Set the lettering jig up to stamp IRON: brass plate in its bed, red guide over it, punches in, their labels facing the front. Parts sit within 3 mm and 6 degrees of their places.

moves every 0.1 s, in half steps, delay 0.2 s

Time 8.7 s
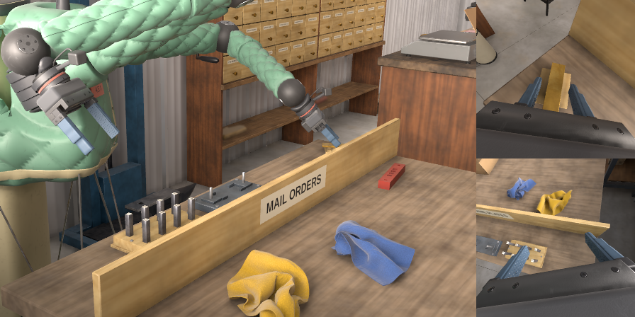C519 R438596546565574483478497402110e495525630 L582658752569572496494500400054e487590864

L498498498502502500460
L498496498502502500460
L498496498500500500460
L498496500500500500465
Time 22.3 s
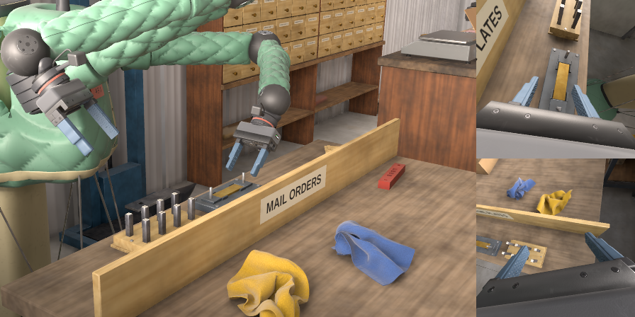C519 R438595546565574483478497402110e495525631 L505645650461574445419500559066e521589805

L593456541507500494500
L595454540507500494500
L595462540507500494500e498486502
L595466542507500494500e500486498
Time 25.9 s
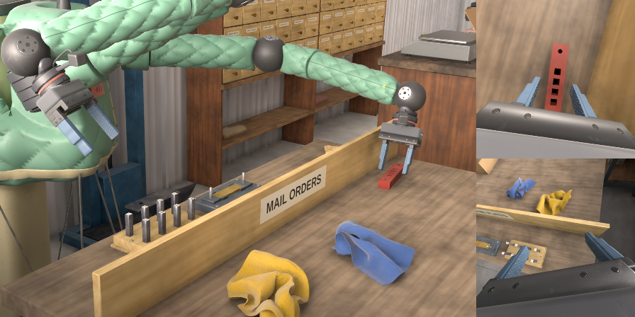C519 R438596545565574483478497402110e495524630 L611658688477591465416500554059e524592787

L496502501
hold
L498496500500500498460
L498496500500500498460
L498496502500500500460
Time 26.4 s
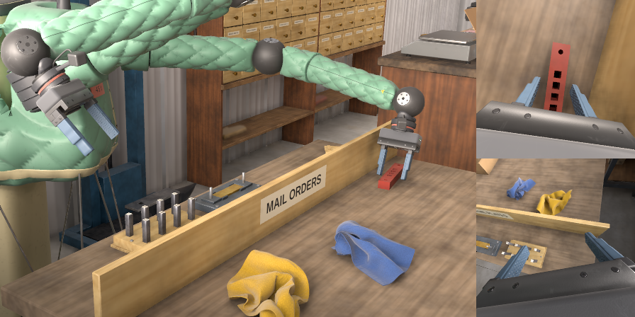C519 R438595546565574483478497402110e495524630 L610662687477591464415500553059e524593786

L497498503500500500460
L497496503500500500464
hold
L498496502
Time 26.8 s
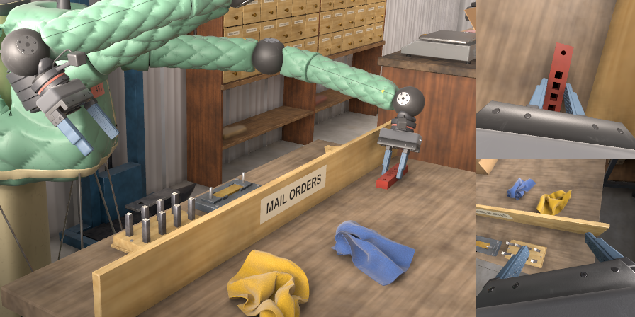C519 R438596546565574483478497402110e495524630 L610662687478591464415500553032e524593786

hold
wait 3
L496472501
L492444500
L487410499
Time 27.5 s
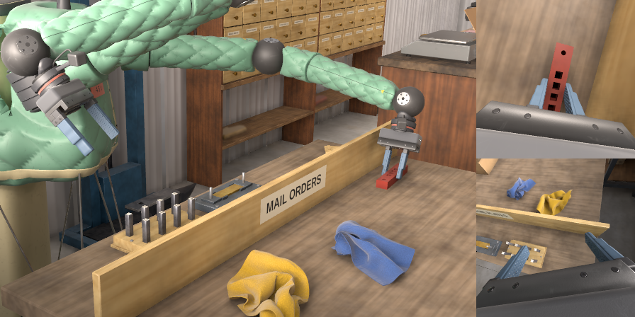C519 R438596546565574483478497402110e495524630 L610662687478591465415500553032e524593786

L479394497
L470386492e500450498
L456390487e498452502
L436408481e496458511
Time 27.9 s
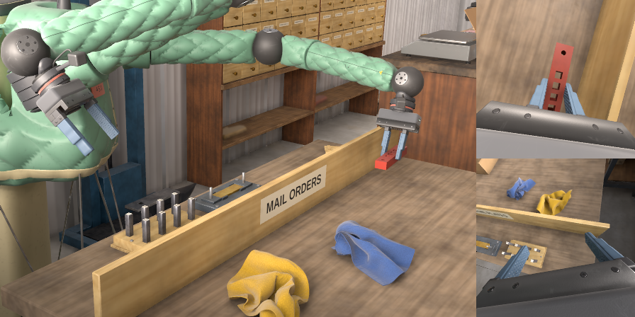C519 R438595546565574483478497402110e495524629 L607645686478591465415500553032e524586789

L419430475498502500500e496468517
L403452468
L396472466500502502500
L392486465500502502500
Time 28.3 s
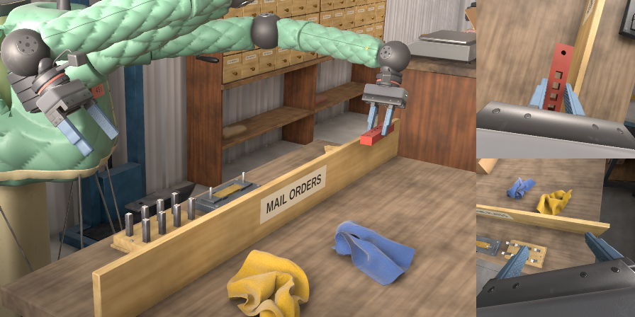C519 R438595546565574483478497402110e495524630 L593628681478591464415501553032e522574796

L389494463
L387496464498502500500
L390496465500504500500e498494502
L389500463e501494494
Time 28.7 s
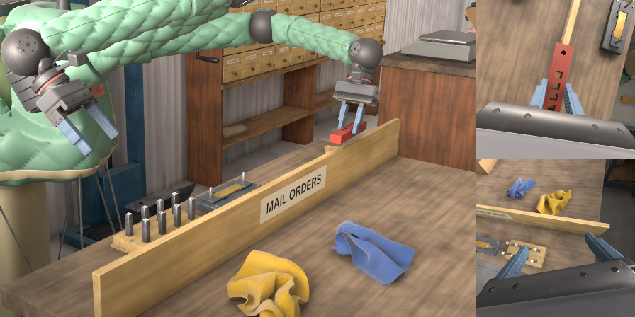C519 R438596545565574483478497402110e495524630 L572626673478591465416500554032e520571801

L392502465e502498491
L390510465498502502500e504506489
L392512465e505506485
L392520465500502500500e505504478
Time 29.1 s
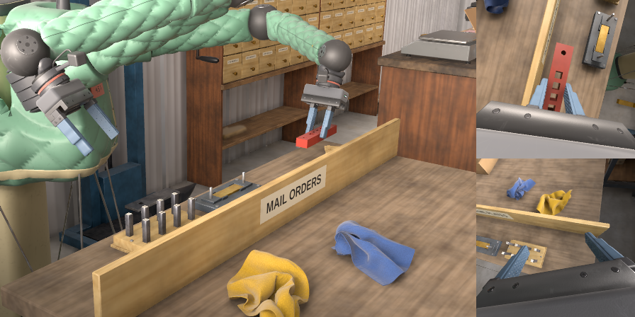C519 R438595545565574483478497402110e495524630 L550627665477591465417500555032e520568803

L394524466500502500500e507506474
L396528466e508508470
L396532466498502500500
L400534467
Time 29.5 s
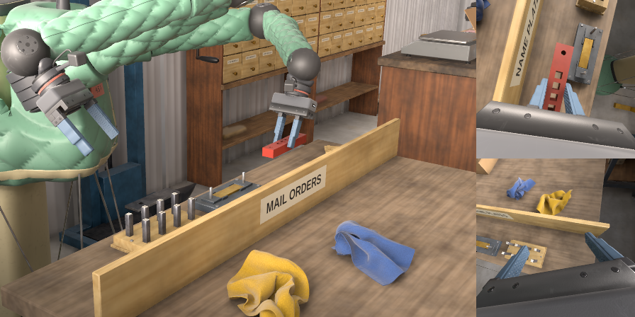C519 R438596546565574483478497402110e495524630 L531631658477591466417500556032e520567800

L405536470500502500500
L414532474
L425526478500502500500e507512459
L439522483e506508470
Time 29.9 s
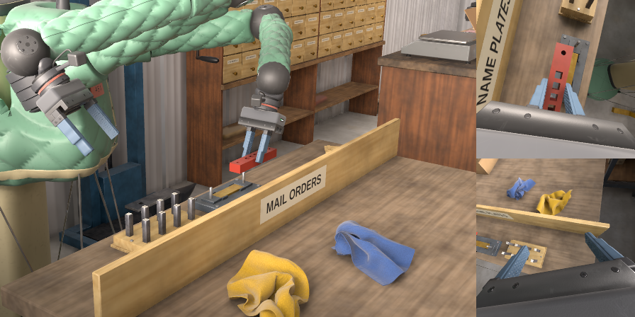C519 R438596546565574483478497402110e495524630 L508640650476591466418500558032e522568794

L448516485e505512468
L463510490e504510481
L474504493e503508487
L487502499500502500500e503510493
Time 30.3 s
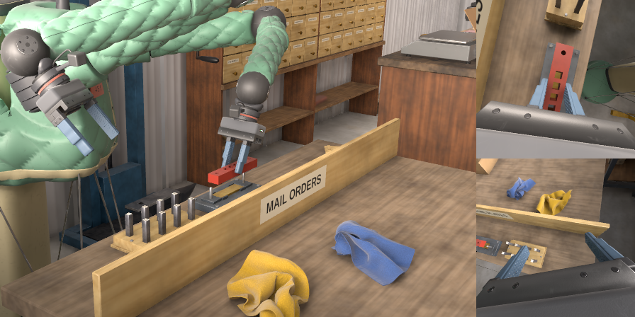C519 R438596545565574483478497402110e495524630 L497645646476591466419500558032e523568787

hold
L498496502
hold
hold
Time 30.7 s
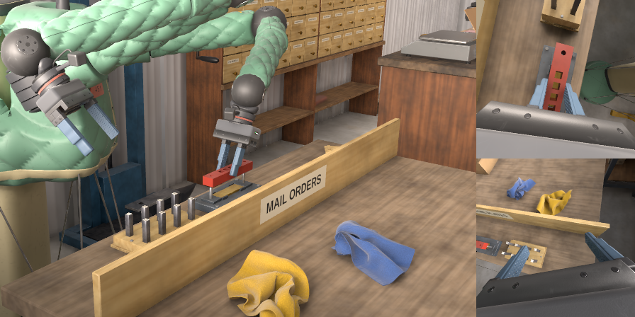C519 R438595546565574483478497402110e495524630 L494646645475591466419500559032e523568785

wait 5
L498500502
L498504500498498500500
L496508501
L496508501
L496508501
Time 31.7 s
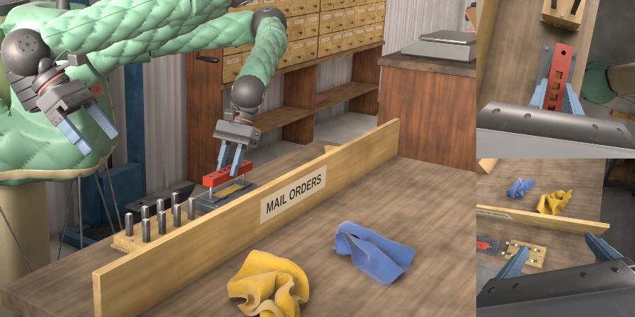C519 R438596546565574483478497402110e495524630 L494647645475591466419500558032e523569785

L498508500
L498508502
L498506502
L498506502
